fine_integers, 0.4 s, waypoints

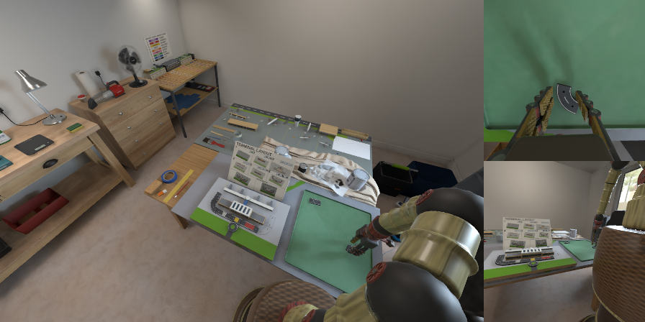R 413 -364 59, 0 0 -100, 95 -31 0, 50. Base. Camera 56 195 1049, 67 8 -73, 12 -99 0
41319,-36427,5938,-25364,-18478,42,5049,0,0,0

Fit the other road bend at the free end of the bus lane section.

41387,-36403,3952,-25362,-18474,38,5049,17,17,2
